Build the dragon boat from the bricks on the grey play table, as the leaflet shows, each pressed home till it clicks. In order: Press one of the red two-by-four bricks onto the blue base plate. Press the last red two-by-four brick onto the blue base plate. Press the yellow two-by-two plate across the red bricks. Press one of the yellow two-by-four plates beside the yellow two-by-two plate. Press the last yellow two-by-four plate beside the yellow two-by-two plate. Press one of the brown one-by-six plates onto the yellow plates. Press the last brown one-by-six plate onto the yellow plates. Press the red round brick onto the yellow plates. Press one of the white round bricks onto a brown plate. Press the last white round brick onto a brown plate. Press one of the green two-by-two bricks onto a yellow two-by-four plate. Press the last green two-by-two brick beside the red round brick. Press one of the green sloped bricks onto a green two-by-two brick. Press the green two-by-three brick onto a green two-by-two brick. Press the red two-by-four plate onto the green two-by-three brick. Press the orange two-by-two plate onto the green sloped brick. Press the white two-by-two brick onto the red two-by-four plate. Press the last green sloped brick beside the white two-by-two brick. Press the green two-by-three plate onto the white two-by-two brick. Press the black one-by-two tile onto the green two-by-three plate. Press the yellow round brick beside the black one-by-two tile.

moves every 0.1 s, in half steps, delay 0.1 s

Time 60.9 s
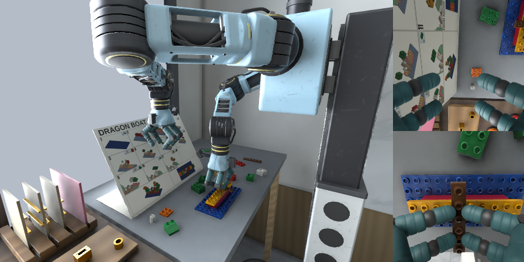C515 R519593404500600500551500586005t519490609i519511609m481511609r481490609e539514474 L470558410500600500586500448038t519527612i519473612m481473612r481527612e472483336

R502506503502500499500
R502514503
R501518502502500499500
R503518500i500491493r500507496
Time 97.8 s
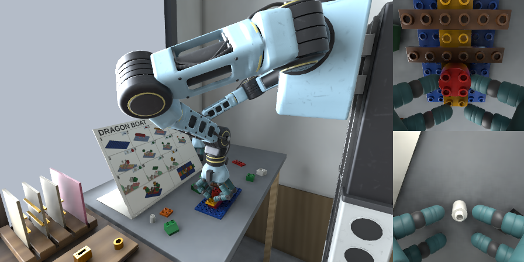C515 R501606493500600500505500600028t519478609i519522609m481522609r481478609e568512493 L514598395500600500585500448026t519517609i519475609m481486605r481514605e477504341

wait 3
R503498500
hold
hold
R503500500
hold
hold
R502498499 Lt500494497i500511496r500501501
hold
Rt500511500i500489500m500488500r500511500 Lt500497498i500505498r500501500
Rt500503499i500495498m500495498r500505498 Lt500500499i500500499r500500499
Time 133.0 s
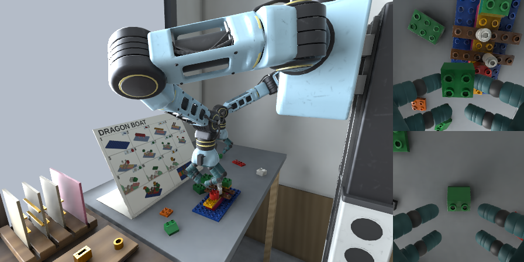C515 R529597499500600500596500473041t519471613i519528613m481528613r481472613e597508507 L506587399499600501590501457025t519520610i519478610m481485605r481515605e475494337

L506534457
hold
hold
L502502499
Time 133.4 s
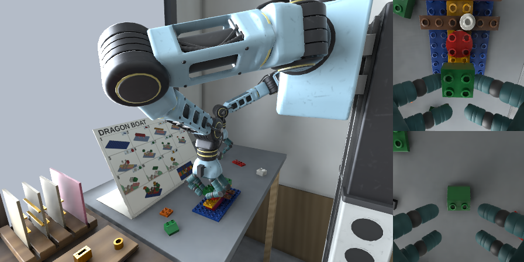C515 R529597499500600500596500473041t519471613i519528613m481528613r481472613e597508507 L507590386500600500585500448025t519520609i519478610m481486605r481514605e477496327

hold
hold
hold
R502512499 L502508499
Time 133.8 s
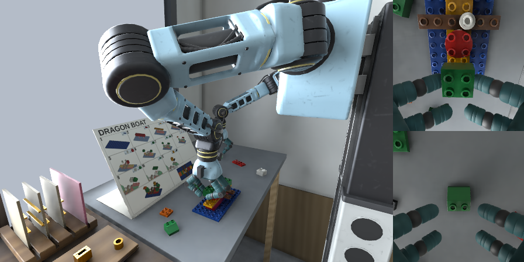C515 R529597499500600500596500473041t519471613i519528613m481528613r481472613e597508507 L507591386500600500585500448025t519520609i519478610m481486605r481514605e477497328

R502524499 L500516497
R503538498 L500522497501502502500
R503540498 L502522499
R502536496 L503520500
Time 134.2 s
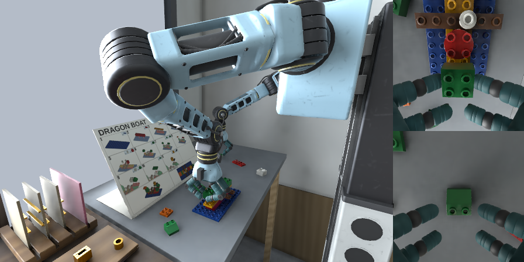C515 R529599499500600500596500473041t519471613i519528613m481528613r481472613e596509507 L507592386500600500585500448025t519520609i519478610m481486605r481514605e477498328

R500528497 L504518502
L503516500
L503514500
L502514499
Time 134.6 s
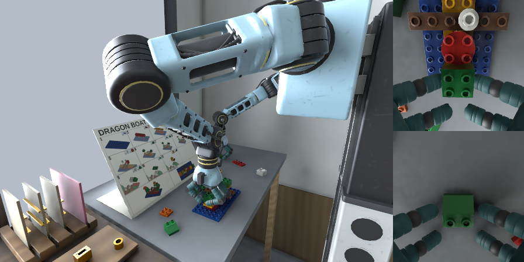C515 R529606499500600500596500473041t519471613i519528613m481528613r481472613e595512505 L507596386500600500585500447025t519520610i519478610m481486605r481514605e477500330

L502516499
L502516499
L499516498
R500500500 L499512498t500491496i500516491m500501500r500499500
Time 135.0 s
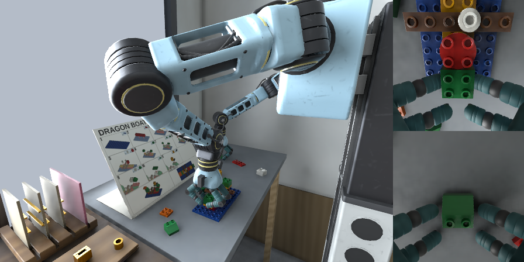C515 R529606499500600500596500473041t519471613i519528613m481528613r481472613e595512505 L508598386500600500585501447025t519520609i519478609m481486605r481514605e477501330

Li500516491
L502504499t500490496i500516491m500502499r500498499
L500498497
L500496497
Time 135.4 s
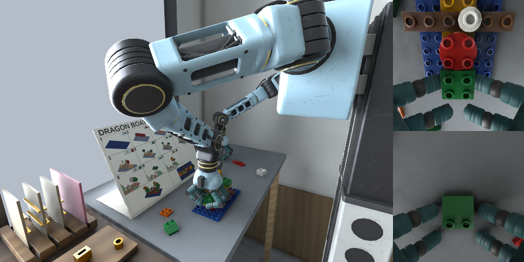C515 R529606499500600500596500473041t519471613i519528613m481528613r481472613e595512505 L507599386500600501585501447025t519520609i519479609m481486605r481513605e477501330

R502498499
hold
L500500500500500500500t500491495i500516491m500499501r500501501
Li500515491m500498501r500502501
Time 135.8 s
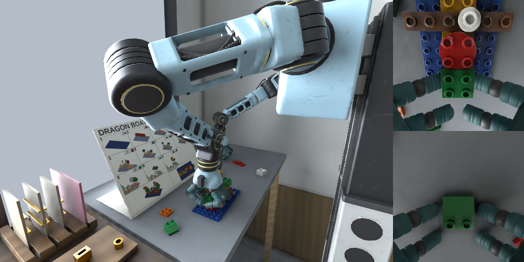C515 R529606499500600500596500473041t519471613i519528613m481528613r481472613e595512505 L507598386500600500585500447025t519520609i519478609m481487604r481513604e477501330

Lt500492496
Rt500509496i500491496m500491496r500509496 L502500499t500496498i500508496m500499500r500501500
Lt500499500i500500501m500501499r500499499
Rt500508497i500491497 Lt500502500i500498500m500499500r500501500
Rt500500498i500498497m500498497r500502497 Lt500504500i500497500m500497500r500503500
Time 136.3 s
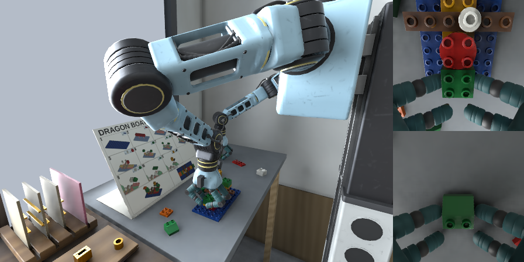C515 R529606499500600500596500473029t519478610i519523610m481523610r481477610e595512505 L507598386500600500585500447027t519520610i519478610m481486604r481514604e477501330

Rt500505495i500490493m500492494r500508494 Lt500508502i500494503m500490504r500510504
Rt500510492i500484488m500486490r500514490 Lt500508504i500490507m500489507r500512507
Rt500512492i500482487m500485489r500515489 Lt500505503i500494505m500490507
Rt500514492i500481487m500488492r500512492 Lt500501501i500499500m500493505r500507505
